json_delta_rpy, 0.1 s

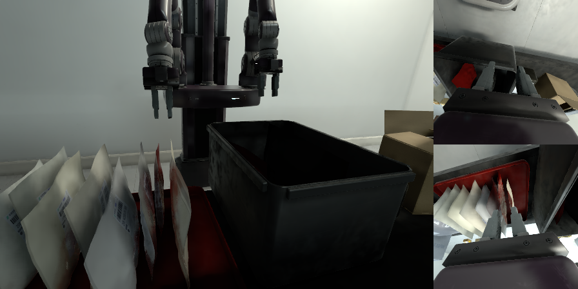R 435 -246 271, 37 -1 -93, 3 100 0, 25. L 286 152 310, 19 0 -98, -1 100 0, 47. Camera 1060 -272 394, -91 27 -32, 27 96 3

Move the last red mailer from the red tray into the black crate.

{"right": {"position": {"x": -2.9, "y": 0.9, "z": -1.8}}}
